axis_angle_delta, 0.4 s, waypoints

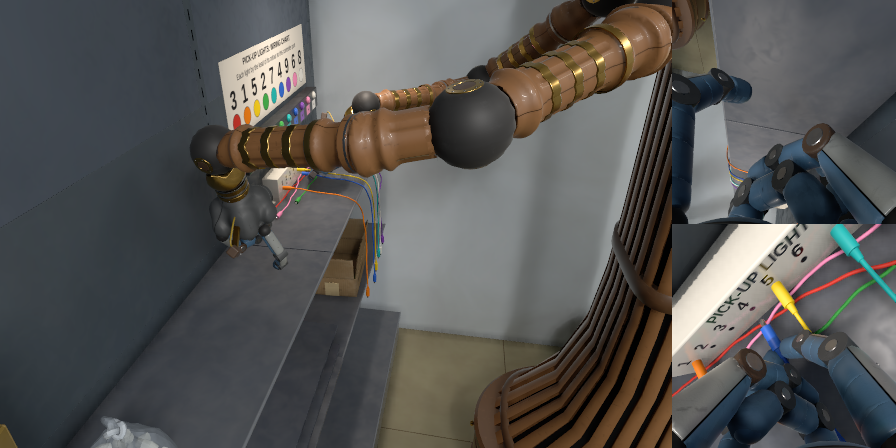R 856 -205 1025, 62 0 -78, -78 -5 -62, 0, tips 0 27 137, 8 0 176, 0 -24 93, -13 0 179. L 795 375 1104, 0 -39 -92, 52 78 -34, 0, tips 0 -29 136, 54 0 178, 0 21 87, -55 0 179. Base. Camera 399 1190 1641, 24 -84 -48, -97 -24 -5

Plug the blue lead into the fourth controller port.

right position: 0.0 0.0 0.0; thumb: 0.0 0.6 -1.2; index: -1.3 0.0 -0.9; middle: 0.0 0.1 1.1; ring: 1.2 0.0 -0.7
left position: 0.0 0.0 0.0; rotation: 0.69 -0.48 -0.54 0.1; thumb: 0.0 -0.4 -0.8; index: 0.0 0.0 0.0; middle: 0.0 0.0 0.4; ring: 0.0 0.0 0.0
base: 0.0 0.0 0.0
